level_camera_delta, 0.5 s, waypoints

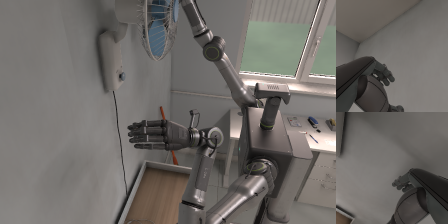R -49 372 1279, 0 100 0, -98 0 22, 114, tips 18 -13 147, 25 124 148, 5 125 149, -15 125 145, -33 123 122. L -91 480 607, -97 21 8, 21 76 62, 60, tips 18 -17 148, 25 -95 149, 5 -94 149, -15 -96 145, -33 -98 130. Camera 2179, 1 55 83, 100 -1 0

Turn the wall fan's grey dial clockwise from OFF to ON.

R500500500500500500500 L475495713454518520499t500499500i500501499m500500500r500500500l500500500
